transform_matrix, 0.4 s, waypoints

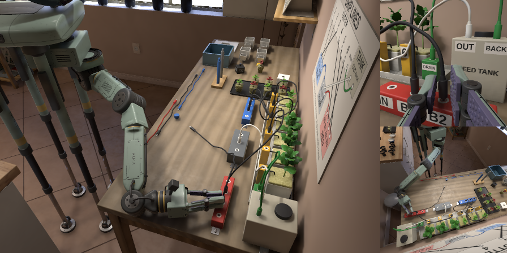R 712 -632 61, 100 -1 1, -1 -100 2, 17. Base. Camera 610 -1104 724, 4 78 -63, 100 -6 -1
matrix: -0.013 -0.005 1.000 0.712 0.016 -1.000 -0.005 -0.632 1.000 0.016 0.013 0.061; gripper: 0.017
base: 0.000 0.000 0.000

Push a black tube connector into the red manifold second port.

matrix: 0.028 -0.005 1.000 0.719 0.019 -1.000 -0.005 -0.632 0.999 0.019 -0.028 0.065
